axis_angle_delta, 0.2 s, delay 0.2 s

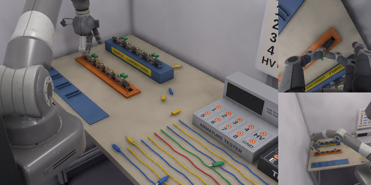R 666 434 864, 5 3 -100, 86 50 6, 6, tips 0 -17 158, 30 95 176, 0 12 160, -30 102 174. Camera -289 -621 1557, 65 52 -55, 61 -79 -3

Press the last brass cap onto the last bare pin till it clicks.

position: 0.0 -0.1 -1.2; gripper: 0.0; thumb: 0.0 1.8 -1.1; index: 0.0 0.1 -0.1; middle: 0.0 -2.8 -1.9; ring: 0.0 0.7 -0.4
